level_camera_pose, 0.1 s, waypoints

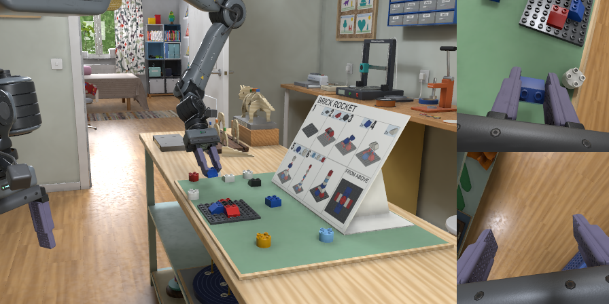R -306 301 614, 12 99 2, -54 8 -84, 94. L -48 356 1282, 32 72 -61, -88 0 -47, 30. Base. Camera 1235, 0 23 97, 100 0 0
R424575404512599502446508416094 L488589570532572439412500453030 B500500500

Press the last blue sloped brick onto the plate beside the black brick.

L494587560554572455436500423000
